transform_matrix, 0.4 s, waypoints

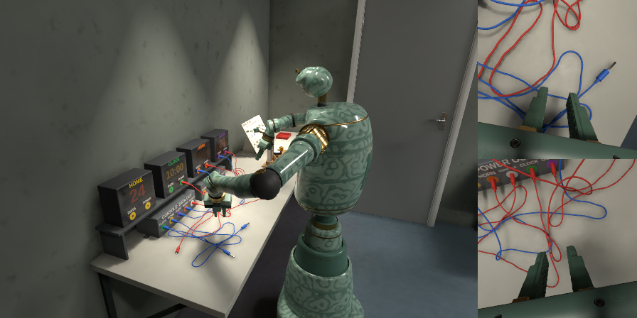R 411 -167 212, 41 0 -91, 1 -100 0, 26. L 411 333 114, 14 -39 -91, -94 -33 0, 26. Base. Camera -93 1262 753, 38 -86 -34, -92 -40 -2
right matrix: 0.914 0.007 0.406 0.411 0.008 -1.000 -0.001 -0.167 0.406 0.005 -0.914 0.212; gripper: 0.026
left matrix: 0.303 -0.943 0.137 0.411 -0.860 -0.332 -0.387 0.333 0.410 -0.001 -0.912 0.114; gripper: 0.026
base: 0.000 0.000 0.000

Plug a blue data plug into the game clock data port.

left matrix: -0.095 -0.994 -0.051 0.341 -0.890 0.108 -0.443 0.293 0.446 0.003 -0.895 0.087
